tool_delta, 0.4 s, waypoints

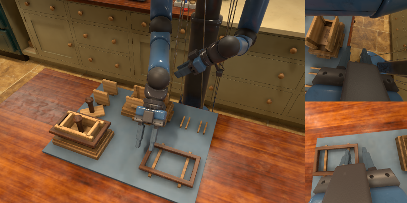R -25 629 459, -20 71 -68, -96 0 28, 34. L 111 569 785, -69 67 27, 36 0 93, 32. Base. Camera 719, 0 69 73, 100 0 0

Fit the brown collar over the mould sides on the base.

R474495529492501508500 L501501500500500500500 B500500500
